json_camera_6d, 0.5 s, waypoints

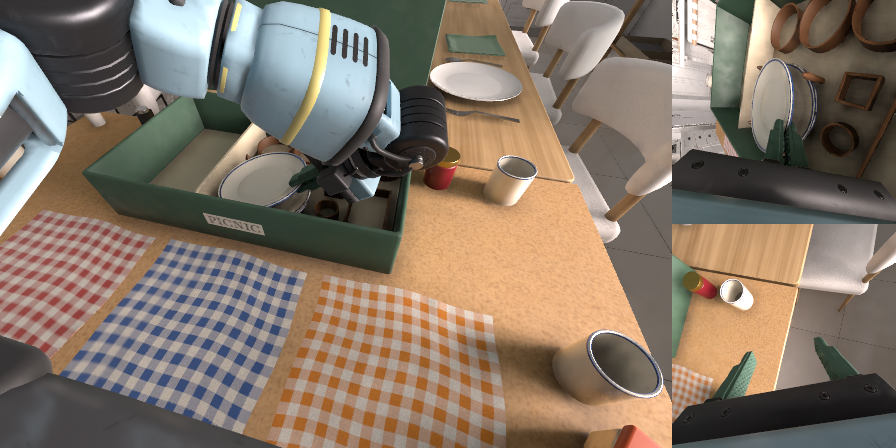R 469 -67 304, -8 25 96, 98 -14 12, 81. L -59 -68 460, -71 18 68, 62 61 49, 4. Base. Head 14 50. Camera 389, 0 -64 -77
{"right": {"position": [0.469, -0.067, 0.304], "rotation": [-0.163, -0.957, 0.239, 0.983, -0.139, 0.117], "gripper": 0.081}, "left": {"position": [-0.059, -0.068, 0.460], "rotation": [0.325, -0.767, 0.553, 0.621, 0.614, 0.487], "gripper": 0.004}, "base": [0.000, 0.000, 0.000], "head": [0.246, 0.874]}

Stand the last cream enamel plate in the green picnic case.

{"right": {"position": [0.469, -0.067, 0.304], "rotation": [-0.163, -0.957, 0.239, 0.983, -0.139, 0.117], "gripper": 0.081}, "left": {"position": [-0.059, -0.062, 0.467], "rotation": [0.326, -0.767, 0.553, 0.619, 0.615, 0.489], "gripper": 0.000}, "base": [0.000, 0.000, 0.000], "head": [0.246, 0.876]}
